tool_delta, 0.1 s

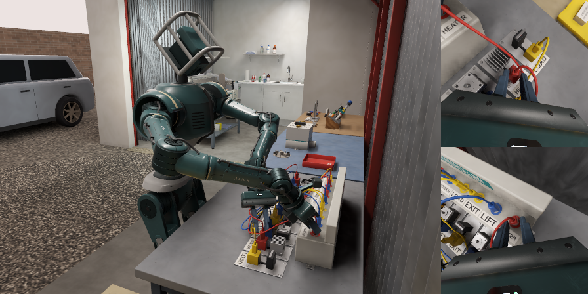R 280 492 840, 57 79 23, 36 0 -93, 24. L 137 538 909, 7 79 -61, -99 0 -12, 24. Base. Camera 603, 0 28 96, 100 -1 0

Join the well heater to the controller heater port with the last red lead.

R500500479500500500501 L496497463500499501500
